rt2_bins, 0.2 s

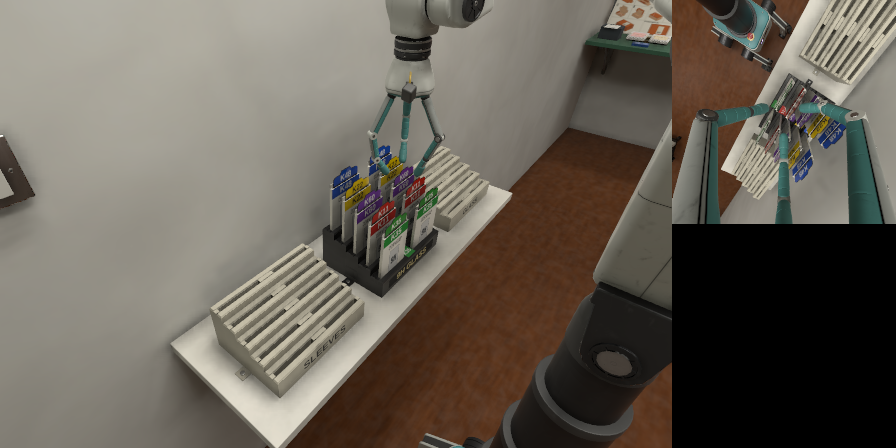R 416 -167 312, -2 -1 -100, 100 1 -2, 54, tips 0 -33 199, 29 17 199, -29 16 199. Base. Camera 65 448 698, 51 -61 -60, -76 -65 0

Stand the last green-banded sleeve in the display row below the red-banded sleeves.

1 128 128 128 128 128 128 177 128 128 128 128 128 128 128 128 128 128 128 128
